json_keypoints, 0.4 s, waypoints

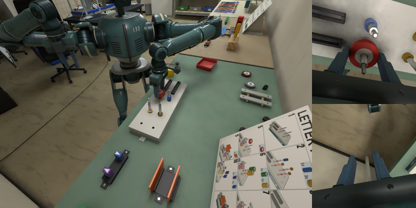R 288 -265 242, 0 1 -100, 1 100 1, 33. L 397 112 83, 0 0 -100, 77 -63 0, 56. Base. Camera 942 -17 542, -70 14 -70, 23 97 -5
{"right": {"points": [288.8, -265.9, 361.9, 288.1, -291.2, 241.6, 288.4, -237.9, 242.2]}, "left": {"points": [396.9, 111.6, 202.7, 426.7, 87.5, 82.7, 367.6, 136.0, 82.7]}, "base": [0.0, 0.0, 0.000]}

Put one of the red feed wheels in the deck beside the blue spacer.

{"right": {"points": [288.2, -265.3, 361.6, 287.5, -290.5, 241.4, 287.9, -237.3, 242.0]}, "left": {"points": [396.1, 111.3, 186.7, 422.8, 90.6, 66.9, 371.6, 132.9, 66.5]}, "base": [0.0, -0.2, 0.000]}
